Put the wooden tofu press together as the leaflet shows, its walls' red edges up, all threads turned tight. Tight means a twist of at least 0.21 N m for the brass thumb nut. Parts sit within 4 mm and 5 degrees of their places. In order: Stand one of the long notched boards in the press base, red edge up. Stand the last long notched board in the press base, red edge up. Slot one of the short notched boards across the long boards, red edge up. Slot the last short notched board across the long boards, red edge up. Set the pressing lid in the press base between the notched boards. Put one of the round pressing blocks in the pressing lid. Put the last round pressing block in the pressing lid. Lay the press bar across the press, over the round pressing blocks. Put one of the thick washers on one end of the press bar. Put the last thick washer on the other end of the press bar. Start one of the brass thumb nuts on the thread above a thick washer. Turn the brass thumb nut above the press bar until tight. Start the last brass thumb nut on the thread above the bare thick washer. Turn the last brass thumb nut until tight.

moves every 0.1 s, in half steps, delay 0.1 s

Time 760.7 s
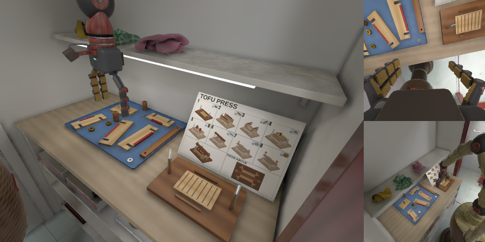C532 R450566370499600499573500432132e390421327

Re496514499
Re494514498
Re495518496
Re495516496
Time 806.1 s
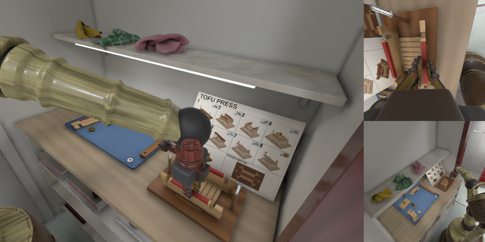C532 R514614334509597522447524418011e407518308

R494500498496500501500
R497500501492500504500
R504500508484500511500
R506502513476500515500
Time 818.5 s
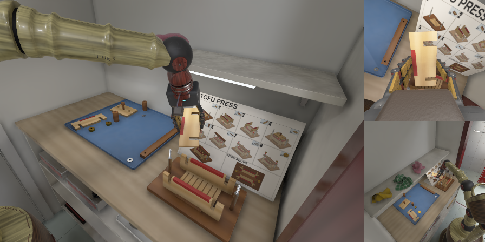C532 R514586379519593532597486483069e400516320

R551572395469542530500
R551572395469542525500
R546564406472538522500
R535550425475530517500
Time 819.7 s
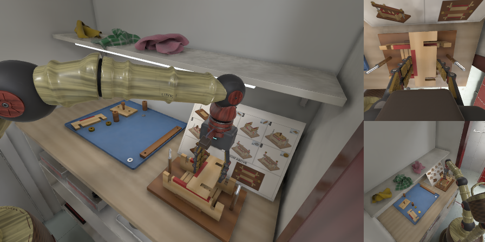C532 R530608348498600499584501446069e429533322

hold
R497502501
R498512506503500499500
R498518506
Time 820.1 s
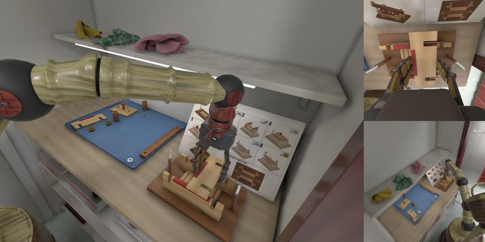C532 R530609348499600499584501446069e429533322

R497514501
R496504501
R496500501
hold
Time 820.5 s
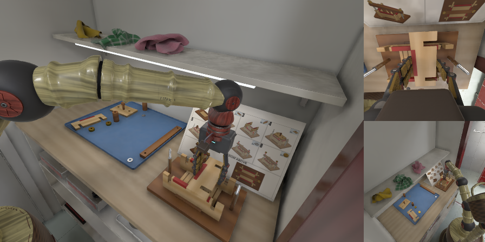C532 R530611349499600500584500446069e429533322

hold
R498500499501500498510
hold
hold
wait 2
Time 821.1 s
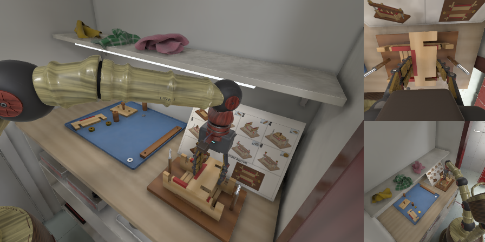C532 R530611349499600500584500446069e429534322

hold
hold
R496496499500500500500
R496496501497500495500
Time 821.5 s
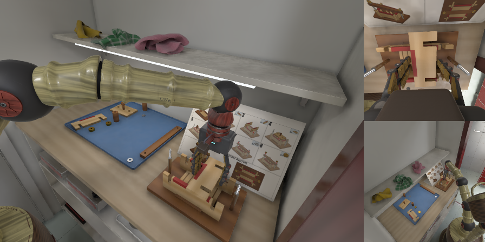C532 R530612349500600500584500446079e428533322

R493492502489500482500
R488488504479500468500
R485488508472500457500
R485494508469500452500
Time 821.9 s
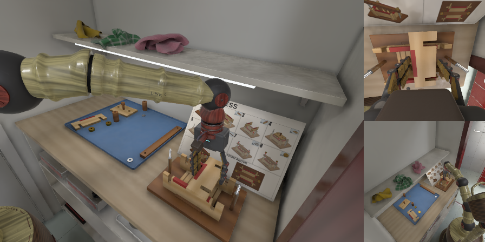C532 R529611349511599492583486447079e421529323

R485498508468500450500
R485498506468500450500
R490492505469500452500
R495488503469500452500
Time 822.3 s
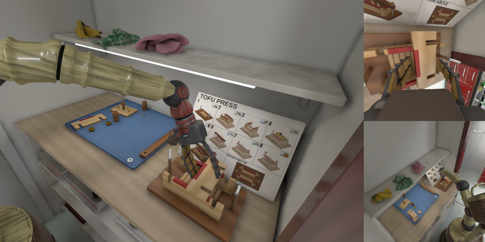C532 R526611351548582469569443456079e402522327

R503488499471500455500
R505492497478500463500
R508494496488500479500
R504496493
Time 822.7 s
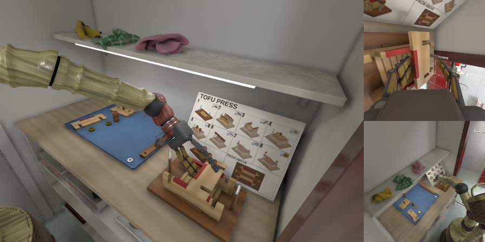C532 R527610351567560457551420468079e399525330

R502496494
hold
hold
hold
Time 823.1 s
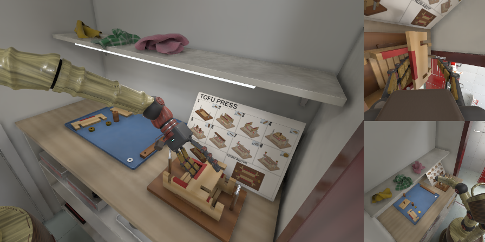C532 R528610350569557455548418469079e399525330

hold
R497498501
R497498503
hold
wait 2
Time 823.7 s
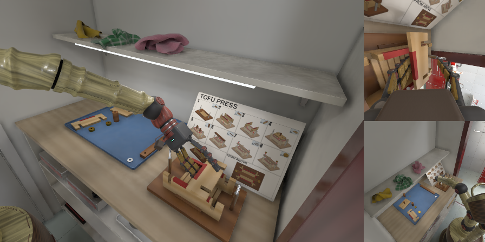C532 R528610350569557455548418469079e399525330

R499492497500500500460
R499488497500500500460
R498486499500500500460
R498488499
R500488500
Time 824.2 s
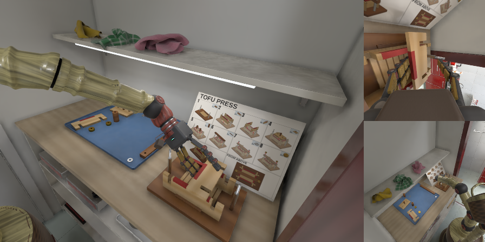C532 R528609350569557455549418469079e399525330

R501486498
R499486497
R499486497
R498490499500500500460
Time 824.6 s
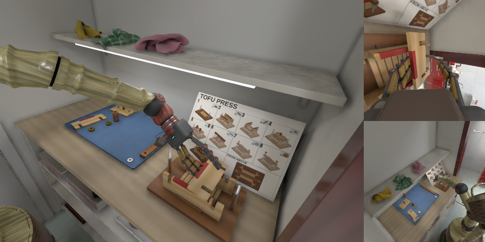C532 R528606350569557455549418469070e399524330

R498494499500500500460
R498498499500500500460
R498496499500500500460
R498496499500500500461
